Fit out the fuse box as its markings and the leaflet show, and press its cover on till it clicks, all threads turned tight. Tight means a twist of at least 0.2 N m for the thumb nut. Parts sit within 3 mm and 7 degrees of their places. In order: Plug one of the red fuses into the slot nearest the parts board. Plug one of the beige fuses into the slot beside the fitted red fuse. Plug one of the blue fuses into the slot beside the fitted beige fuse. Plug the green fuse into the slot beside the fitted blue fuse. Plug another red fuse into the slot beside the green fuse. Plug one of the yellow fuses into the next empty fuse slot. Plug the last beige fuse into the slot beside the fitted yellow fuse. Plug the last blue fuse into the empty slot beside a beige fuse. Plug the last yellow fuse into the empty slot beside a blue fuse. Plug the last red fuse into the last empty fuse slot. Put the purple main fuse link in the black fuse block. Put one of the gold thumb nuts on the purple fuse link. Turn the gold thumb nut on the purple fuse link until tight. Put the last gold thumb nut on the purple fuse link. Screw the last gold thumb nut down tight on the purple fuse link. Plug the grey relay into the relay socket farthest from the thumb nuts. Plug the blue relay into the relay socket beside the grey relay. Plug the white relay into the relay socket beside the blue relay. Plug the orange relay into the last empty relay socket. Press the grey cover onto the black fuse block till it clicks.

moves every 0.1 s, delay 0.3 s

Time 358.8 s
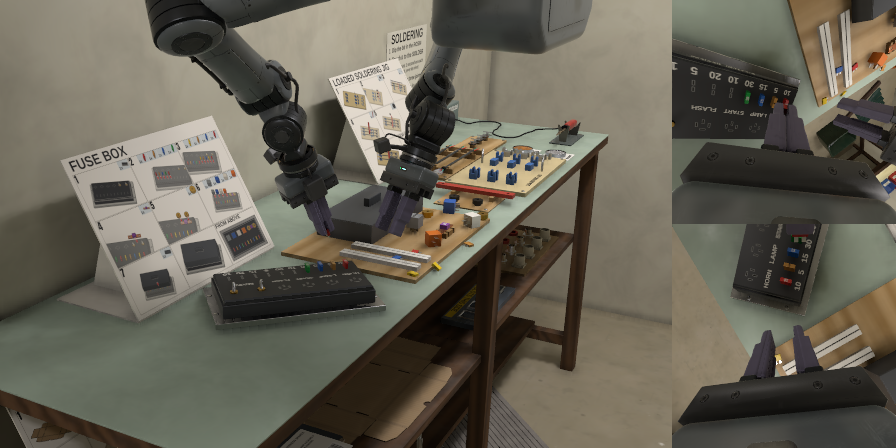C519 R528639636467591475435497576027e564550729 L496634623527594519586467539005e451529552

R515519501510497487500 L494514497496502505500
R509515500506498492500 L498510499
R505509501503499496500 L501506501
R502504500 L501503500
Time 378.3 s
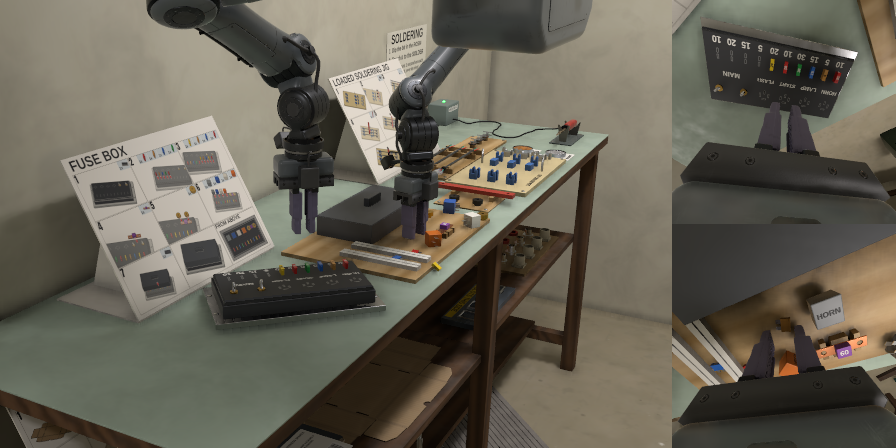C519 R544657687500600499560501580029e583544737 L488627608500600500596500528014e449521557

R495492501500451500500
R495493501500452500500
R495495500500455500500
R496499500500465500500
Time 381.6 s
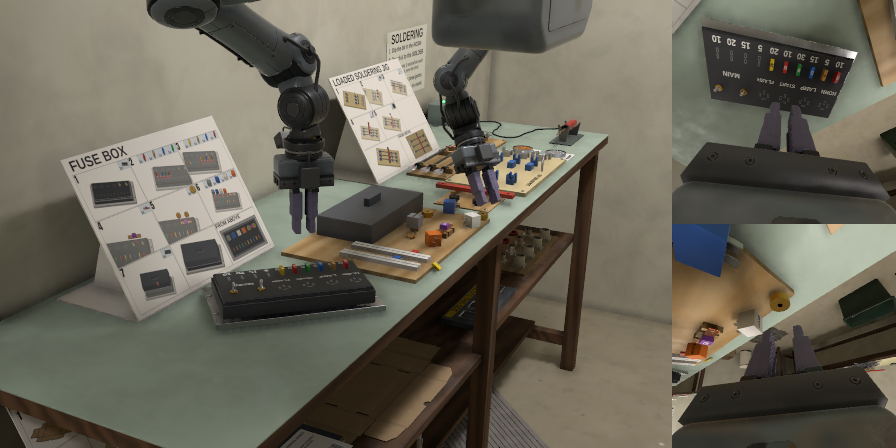C519 R588648717526582450589500546026e606526743 L488627608500600500596500528014e449521557

R481490490501484512500
R471495484502474518500
R464499479503466522500
R460501476504461523500e484501503
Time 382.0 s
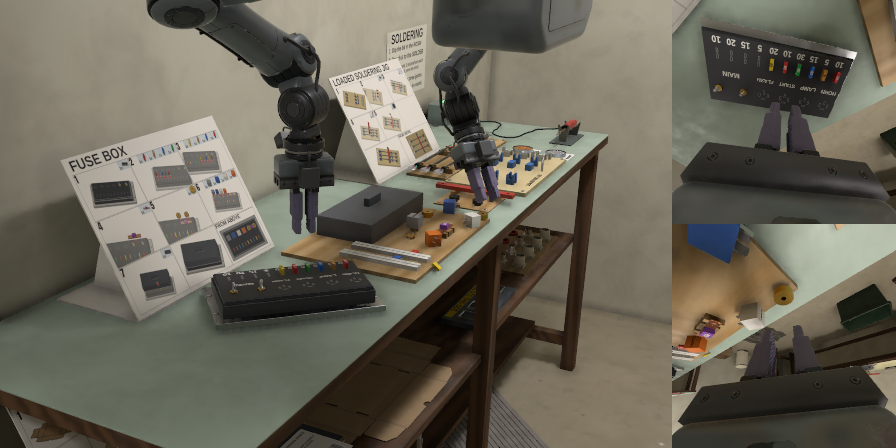C519 R587646715525584452586503551026e608524743 L488627608500600500596500528014e449521557

R459502476505459522500
R458502476506458520500
R459501476507458517500
R459501476508457515500
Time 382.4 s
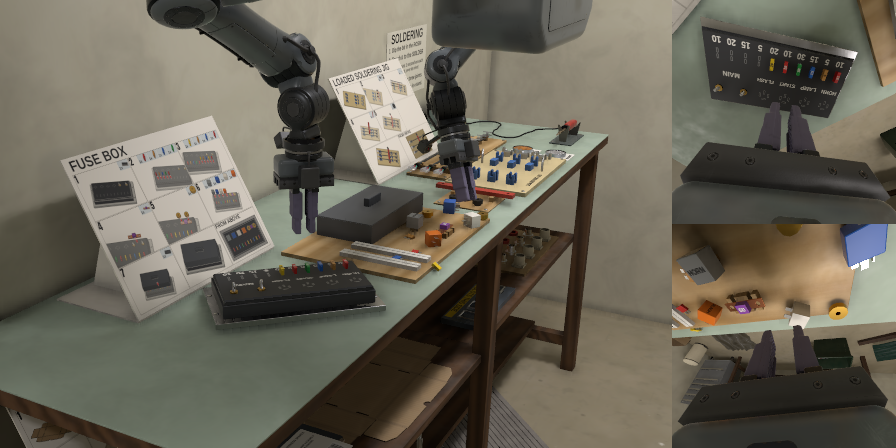C519 R572645707519592466548522585026e605523744 L488627608500600500596500528014e449521557

R460502477509457513500
R464506479509461511500e453513492
R469510482508466508500
R479514488506477505500
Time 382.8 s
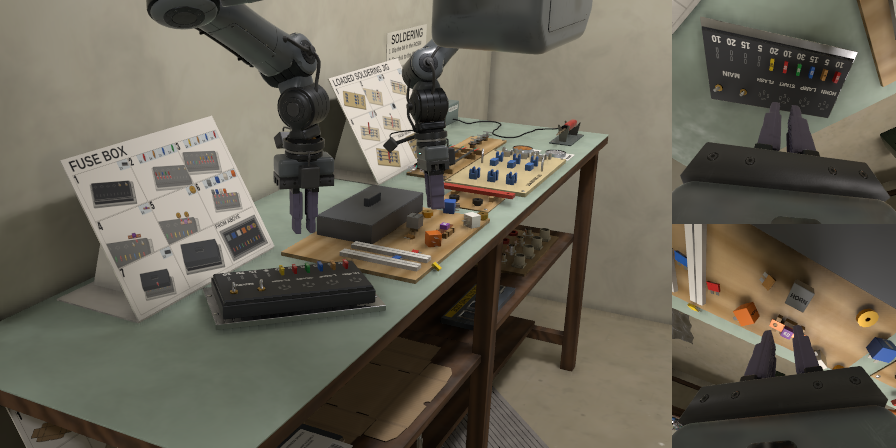C519 R552645695507599487472514595026e586530743 L488627608500600500596500528014e449521557

R489515493503488502500
R497510498
R499504500501499500500
R500501500
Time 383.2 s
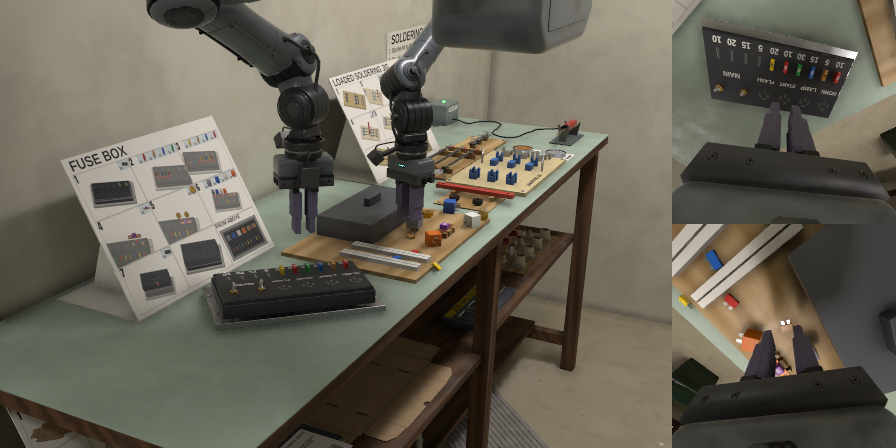C519 R540649688500600499434501576026e573534740 L488627608500600500596500528014e449521557

hold
hold
hold
R499504500
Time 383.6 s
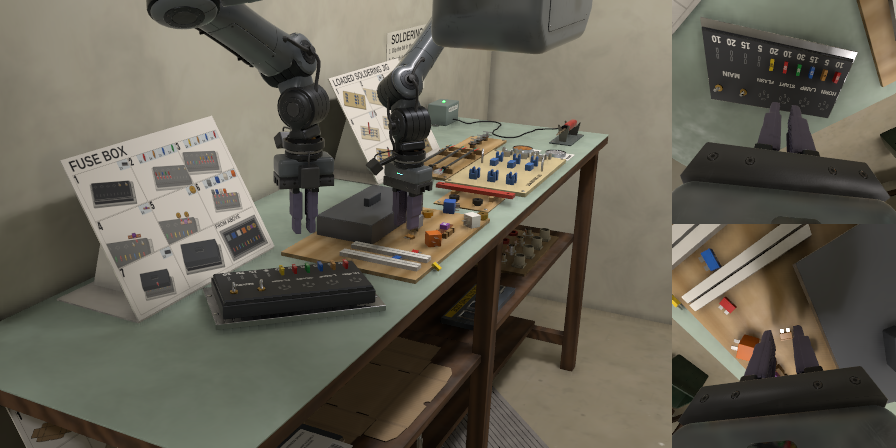C519 R540652687500600500431500573026e571536738 L488627608500600500596500528014e449521557

R499508500499499501500
R500512500
R501514501500499500500
R499512500
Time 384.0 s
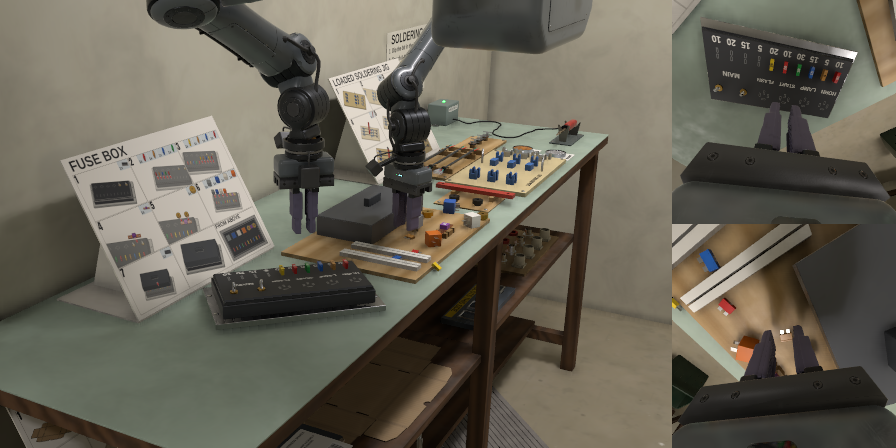C519 R539653687500600500431500573026e571536738 L488627608500600500596500528014e449521557

R499509500
R500505500
hold
R500500500
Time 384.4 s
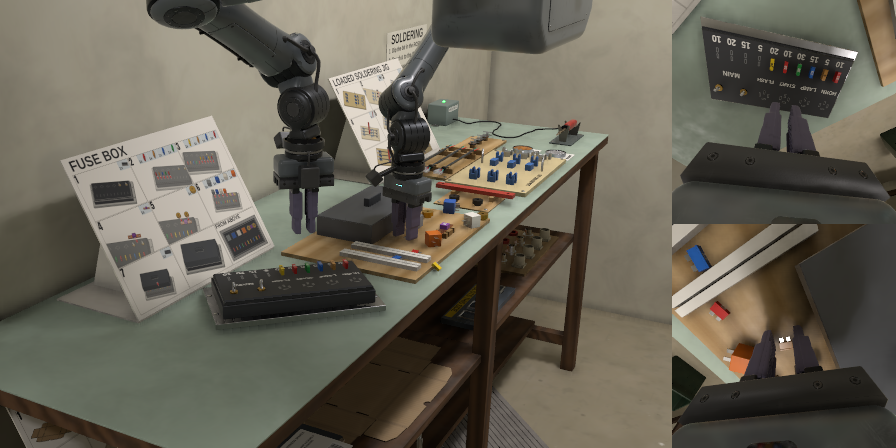C519 R539659688499600500430500572026e570539737 L488627608500600500596500528014e449521557

hold
hold
R500500500500500500488
hold
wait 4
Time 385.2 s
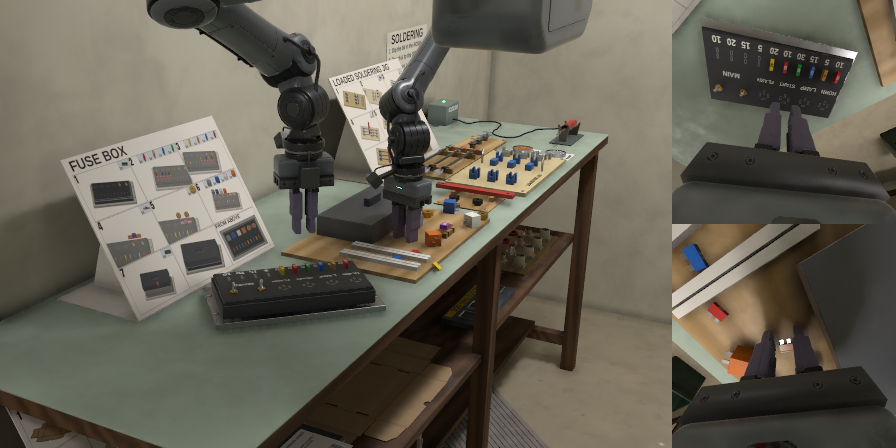C519 R539660688499600500430500572026e570540736 L488627608500600500596500528014e449521557

hold
R500500501500500500496
R500498500 L501500500501499499500
R500494500 L504500500503497498500
R498489496498505501500 L509499499505494497500
R494484489496513501500 L513499499508490495500
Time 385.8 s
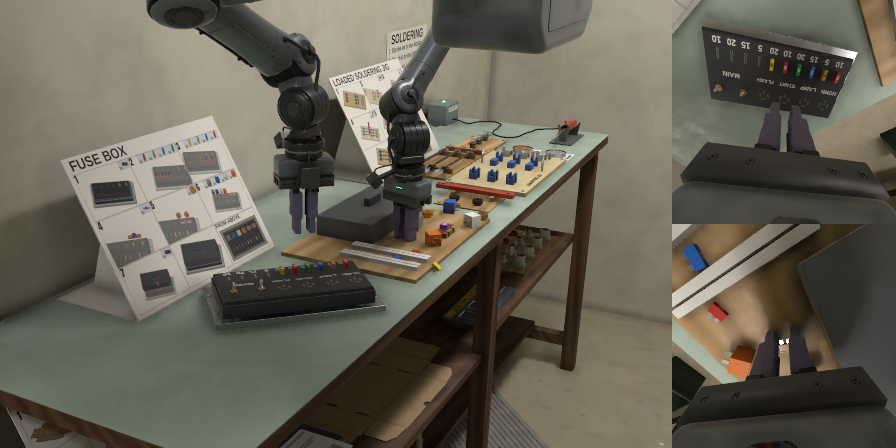C519 R539660688499600500430500572018e570540736 L488627608500600500596500528014e449521557

R490483480494524502500 L516498499510487493500
R486486470490535502500 L517498498510486492500
R484488464487542501500 L518498499511486491500
R482487463486544500500e503509497 L519498499511487490500
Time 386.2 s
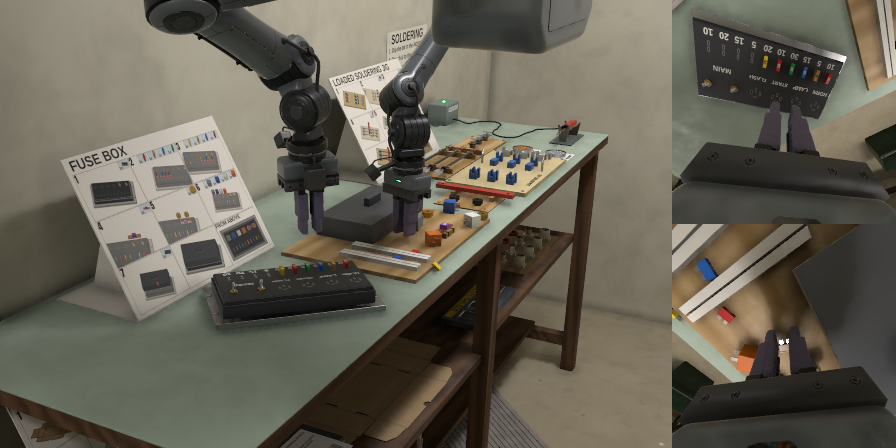C519 R538655686498600497437501578018e572538738 L492627608504600508593493536014e449523550

R481487462485544498500 L518497498510487490500e511506462
R480487462483544496500 L518497499510487489500e513505465
R481488463482544494500 L518497499509487488500
R482488462481544493500 L518497498509487488500
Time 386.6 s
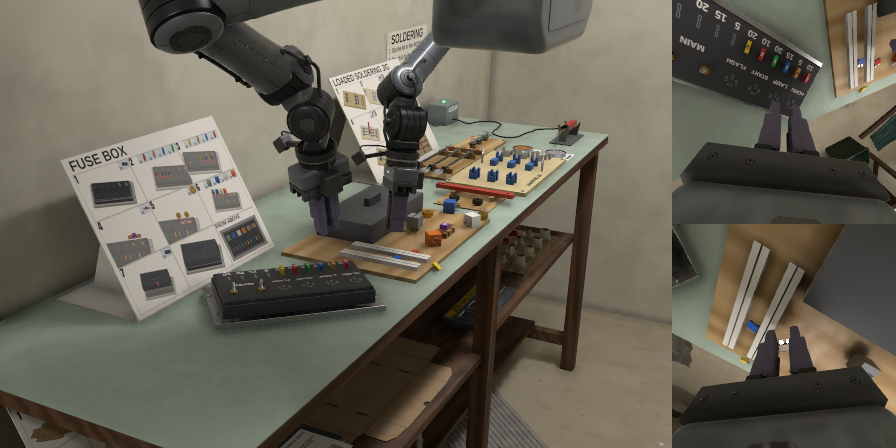C519 R531649671491598483492516598018e574541737 L500626607514596525581475552014e453527533

R481487462481543491500 L518497498509487488500
R481486462480541489500 L519497498509488487500
R481486463478540487500 L516497499508489487500
R482487463477539485500 L513498501507491488500
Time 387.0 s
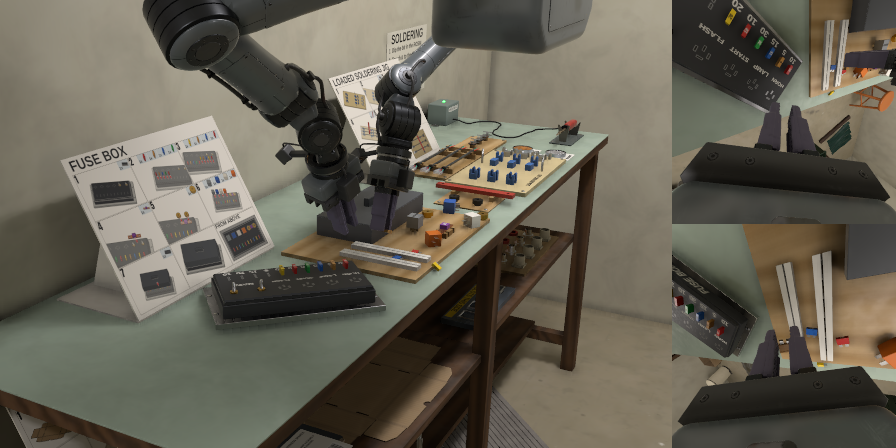C519 R523643654482592467555538574018e576547734 L508625607523588542563454562014e459529518

R481487463477539484500e500518487 L508499502505493490500
R481486463476537483500 L503500503503496494500
R483487467477533483500 L500500503502498497500
R486489473481526485500 L499501502
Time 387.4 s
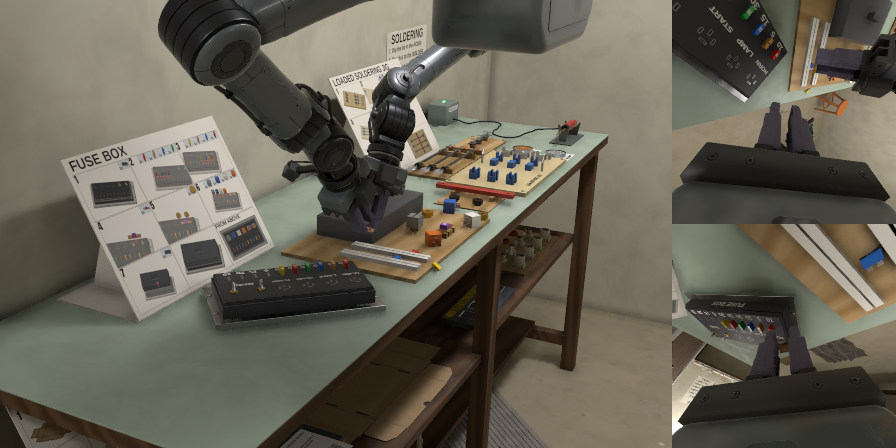C519 R515637638474584452592537515018e577556729 L515623607530577556542437565014e465532508

R491492481486518489500
R495496490492510494500
R498499496
hold
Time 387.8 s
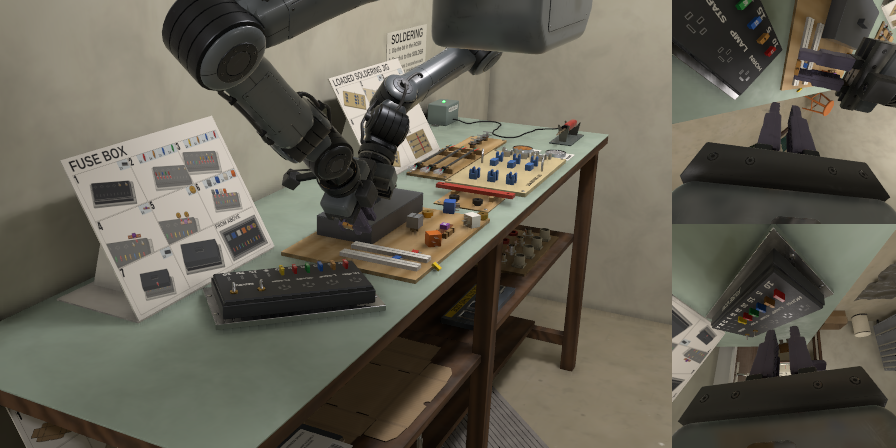C519 R508632623467573440591508460018e577564722 L516624608532573560536432564014e466532507

R500500500500500500500
hold
hold
L495502506
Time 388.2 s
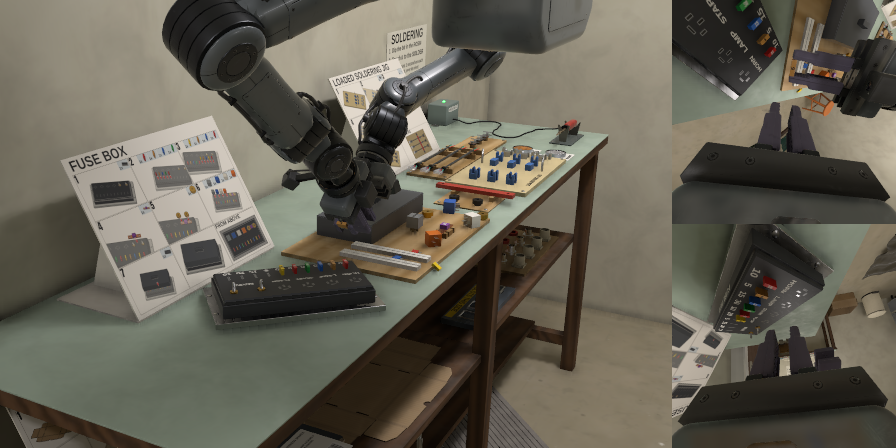C519 R506631620466571438588500452018e577565721 L515624608532573560536432564014e466532507

L489505513
L483506518
L481507519
L484506515500499499500
L488505511
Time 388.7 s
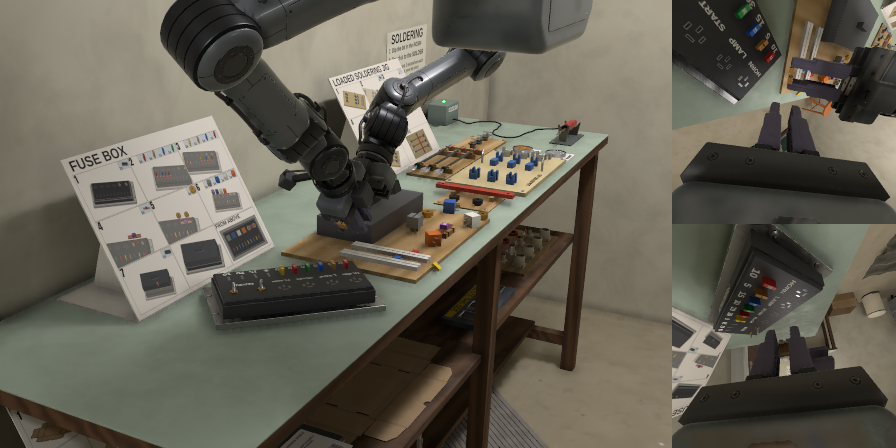C519 R507631620466571438588500452018e577565721 L512625611532573560536432564014e464534511

R500500500 L494503506500500500500
L497501503500500501486
Le498498502
hold
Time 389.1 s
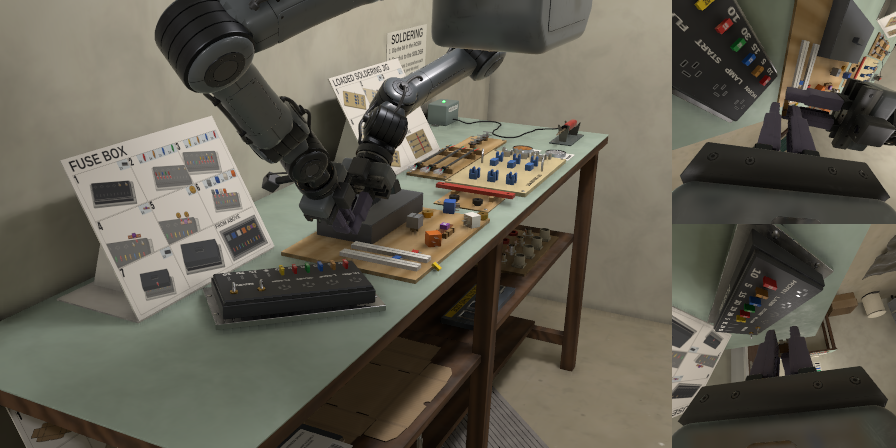C519 R507631620466571438588500452018e577565721 L506627617533573560535432564014e462535515

hold
L501500499
hold
R500500500500500500510
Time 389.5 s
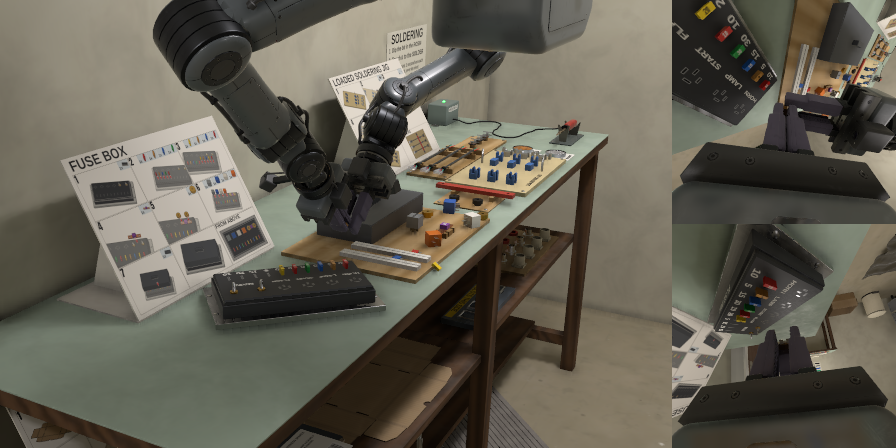C519 R506631620466571438588500452018e577565721 L505628618532573560535432564005e461534516

R500500500500500500509
hold
hold
hold
hold
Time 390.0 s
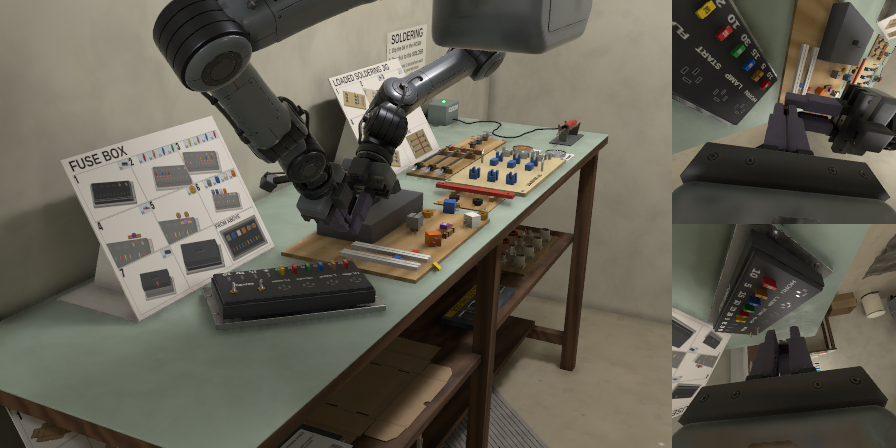C519 R507631620466571438588500452018e577565721 L505628618532573560535432564005e462534516

R500500501
R502498504 L498497498
R505497507 L495495496500501501500
R510499514501500499503 L488497494497505506500
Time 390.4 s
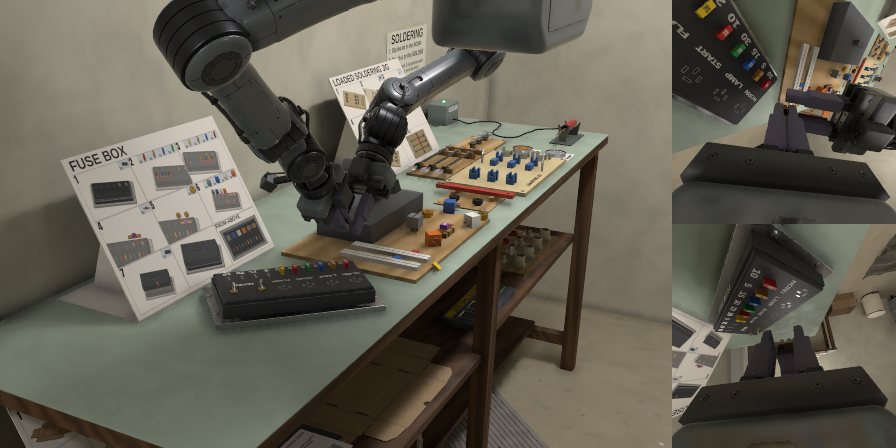C519 R507631620466571438588500452027e577565721 L506628618532573560535432564005e462534516

R515504521502500498500 L479502494493510512500
R519510528504500498500 L471510497489516519500
R522516530504500498500 L465517499485522523500
R524518531504500498500 L462520500482525523500e477488559
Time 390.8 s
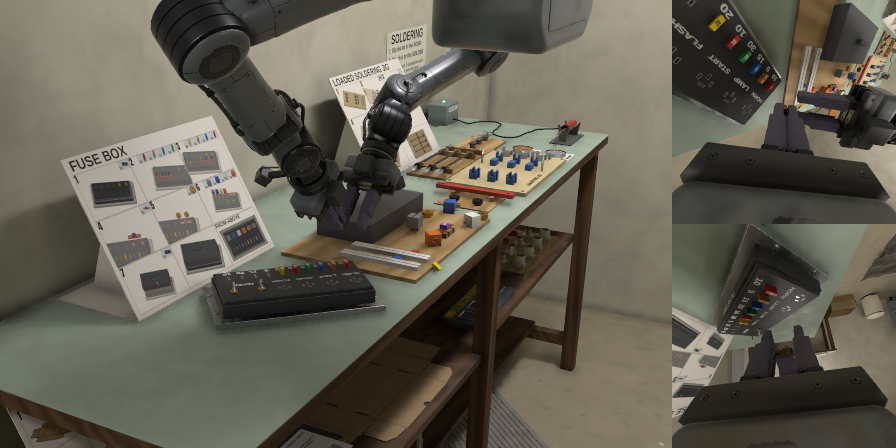C519 R510631625467572439588500452027e580563723 L502626615530577556543437564005e461532515

R523518532505500498500e518486511 L460520501481526522500e481488567
R523518531505500497500 L462520501481526519500e488491567
R523519530504500497500 L466519500482524516500
R523519529504500497500 L475517499485517511500
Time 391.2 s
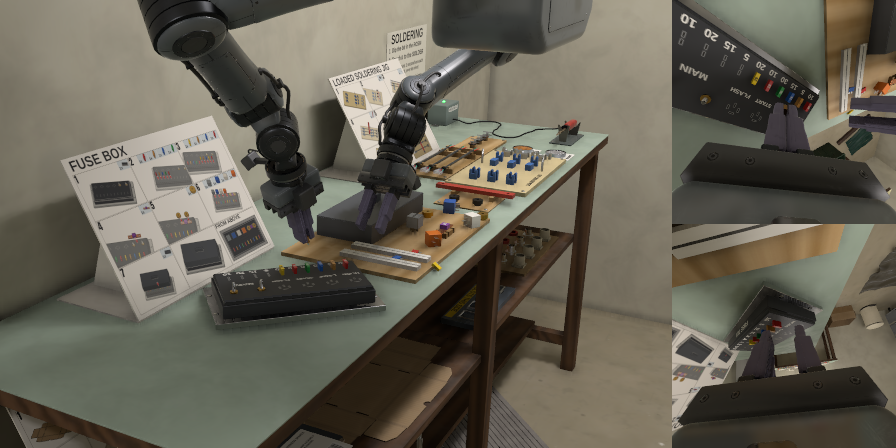C519 R519637638469576444588500452030e589559728 L486634615517594528578470554005e453528532

R521518526504500498500 L485515500490511506500
R514516518 L493513499495506503500
R508513510501500499500 L498510499
R503509504 L500506499
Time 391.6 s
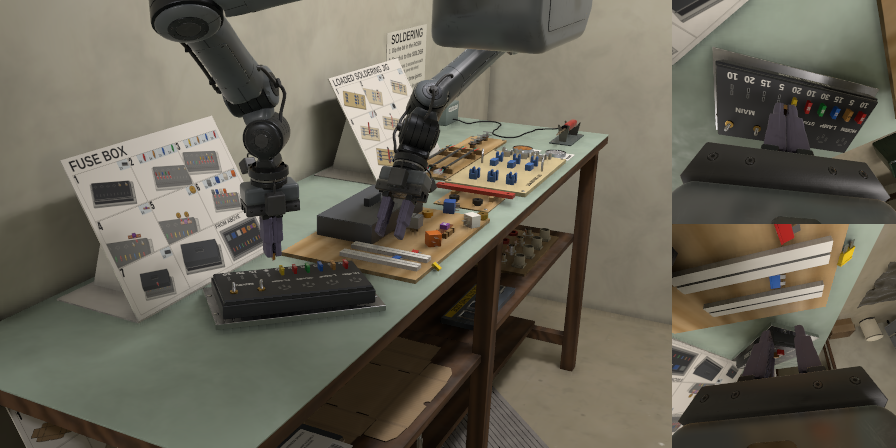C519 R529645652472581449588500452030e597553732 L474641615502600502595497531005e450526557

R501504502 L500503500
hold
R500500500
hold
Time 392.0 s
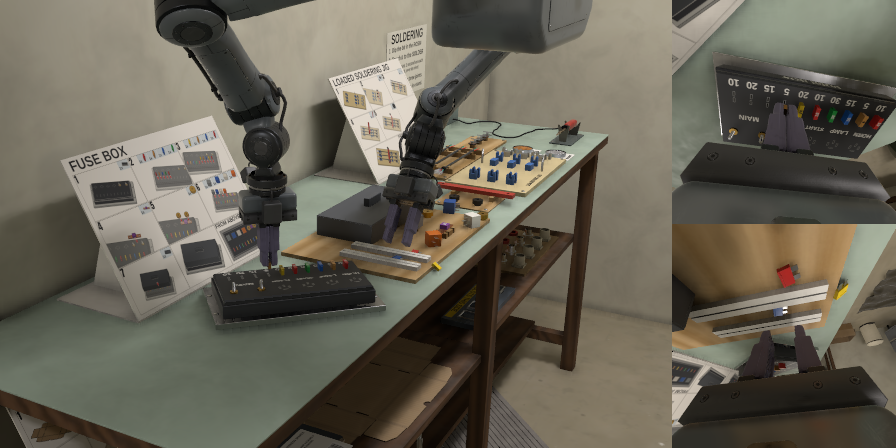C519 R532650656473582450588500452030e599552732 L473645614500600499596500528005e451528562

hold
R500506499501499500500 L500501500500500503500
R500512499 L499502501500499505500
R500515499 L500503500
R500514500 L500504500
R500511500 L500505500
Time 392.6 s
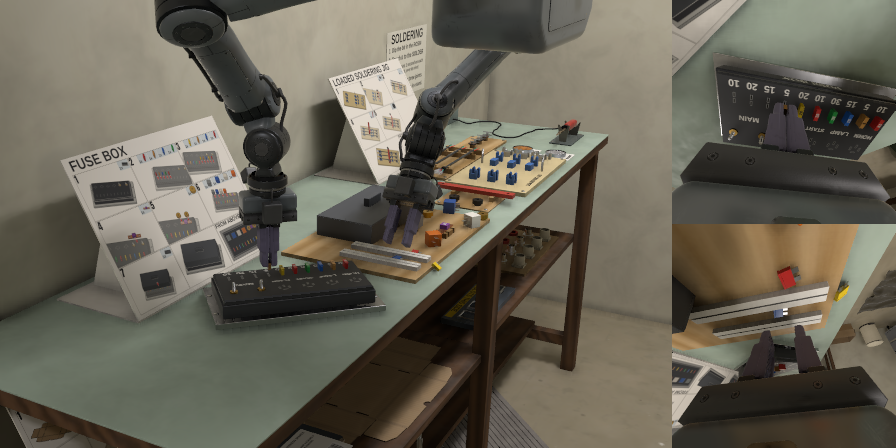C519 R532651656473583451588500452030e599553732 L472645614499600500596501528005e451528562

R500506500 L501505500
R500502500 L501506499
R500501500 L501507499
L501509499
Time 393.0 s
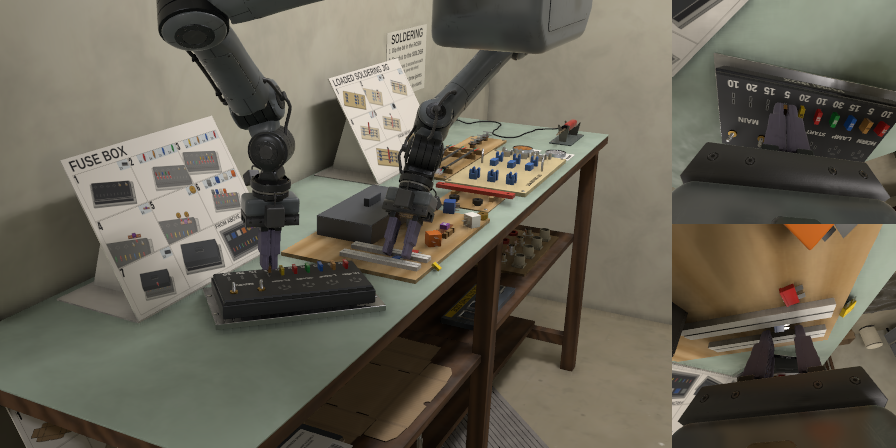C519 R532658655473583451588500453030e598556730 L472647615496600500596504529005e452529563

L501509499
hold
hold
L500503499
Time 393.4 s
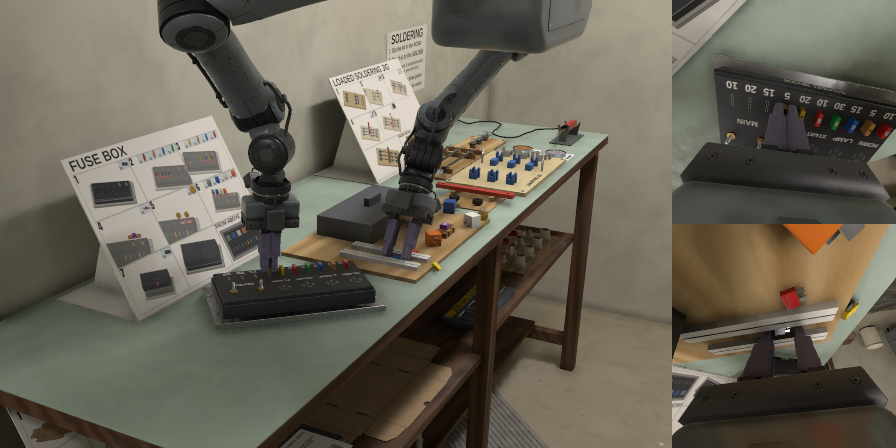C519 R532658655473583451588500453030e598556730 L472648615496600500596504528005e452530563

L500500500
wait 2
R500500500500500500478 L500500500500500500510
L500500500500500500509
hold
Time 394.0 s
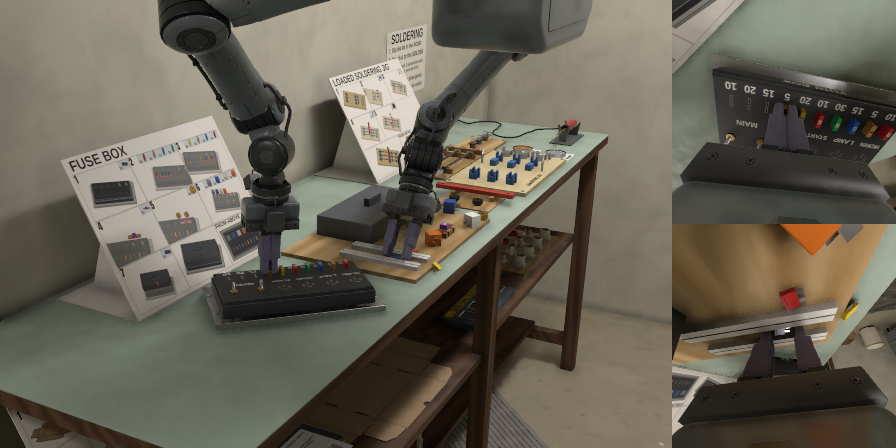C519 R532658655473583451588500453030e598556730 L472649615496600500596504528005e452530563

hold
hold
hold
R500497500 L500497500
R500493500 L500491500
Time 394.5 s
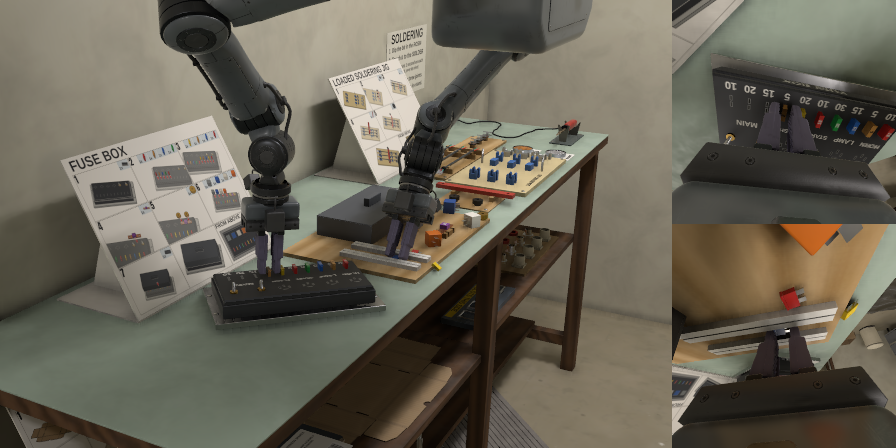C519 R532658655473583451588500453018e598556730 L472649615496600500596504528015e452530563

R500491501 L500488500
R500493500 L500489500
L500493500
hold
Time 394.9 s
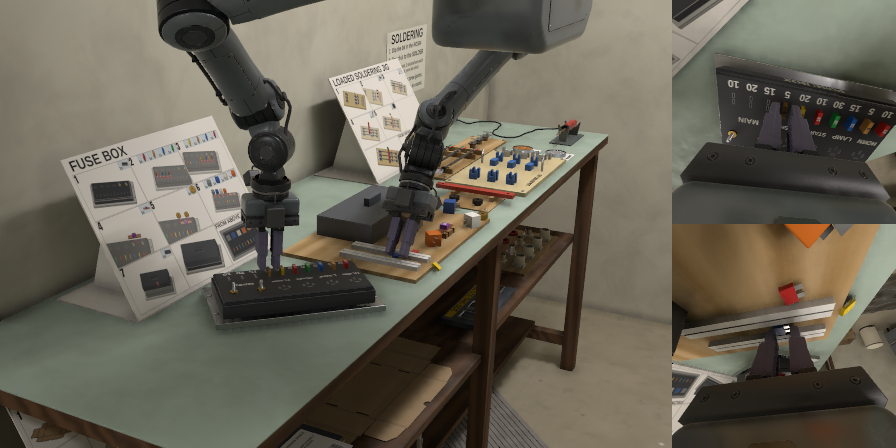C519 R532656655473583451588500453018e598556730 L472646615496600500596504529014e451529563

hold
hold
R500496505 L506494497
R501492512 L513486494500500499500
R503492526 L523476491500500498500
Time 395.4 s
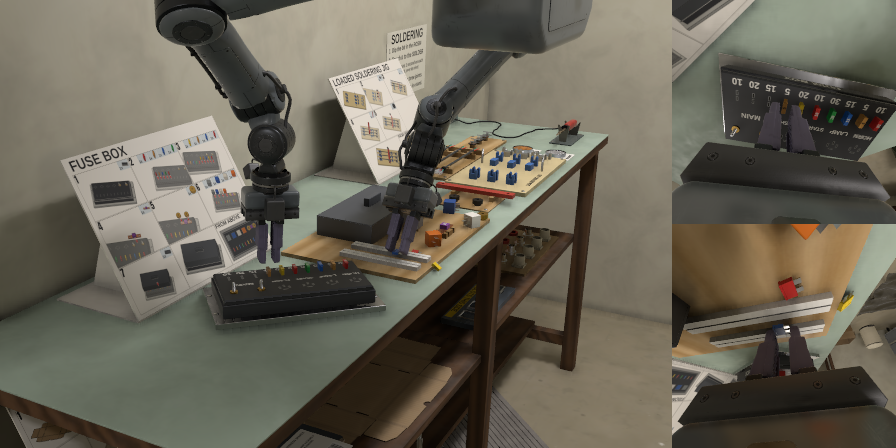C519 R532655655473583451588500453018e599555731 L472644615496600500596504528014e451527562

R504495538 L530470488500500498500e496485494
R504504539 L529471488500500498500e497485497
R503512533 L523477489
R502514519 L513486493
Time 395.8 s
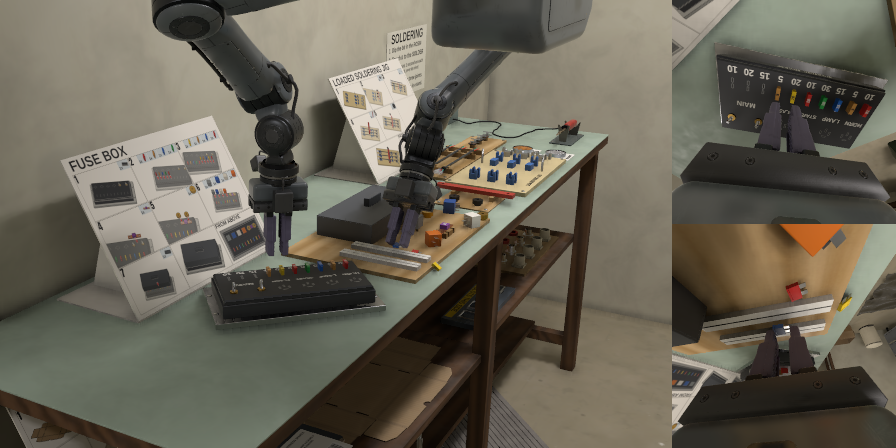C519 R533652661473583451588500453018e601551733 L478638612497600500596503529014e450525560

R501513509 L505494497499500499500
R500508502
R500503500500500500510 L501500500
hold
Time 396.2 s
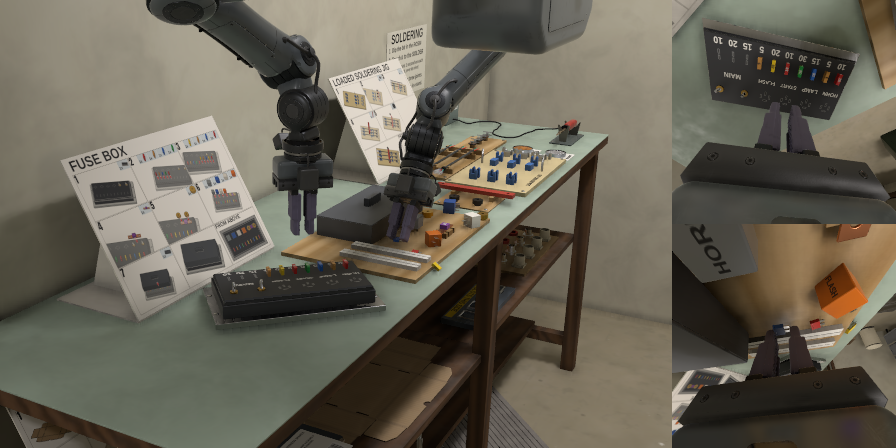C519 R534656675473583450588500453018e602548735 L488627608499600500596501529014e449520558

hold
hold
hold
hold
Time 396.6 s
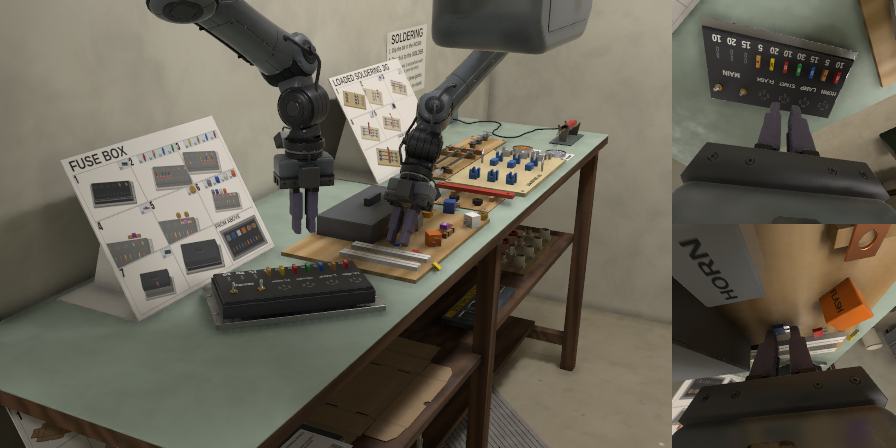C519 R534658676473583450588500453022e602549734 L488627608500600499596500529014e449520559

hold
R500497500501499500500
R500493500503496501500
R501491501509488504500e495492505
R502490500514479507500
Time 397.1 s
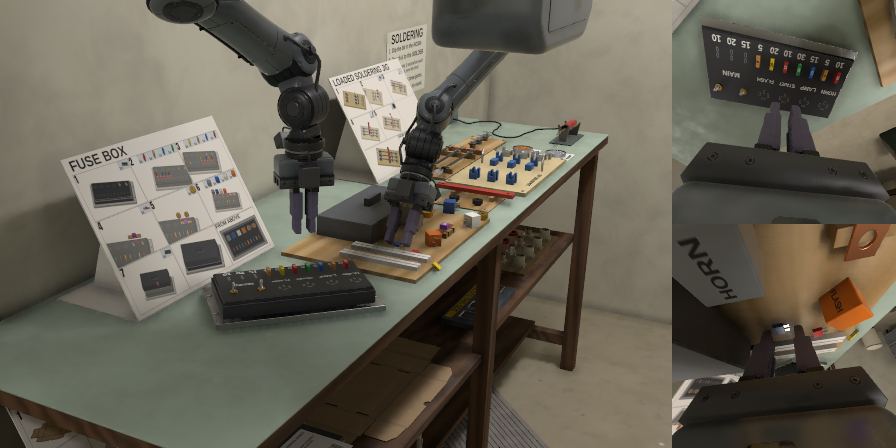C519 R534657675473583451588500453028e602548734 L488627608500600499596500529014e449520559

R503492500518470508500
R504495500522464507500
R503495501522461506500
R503495501521459504500
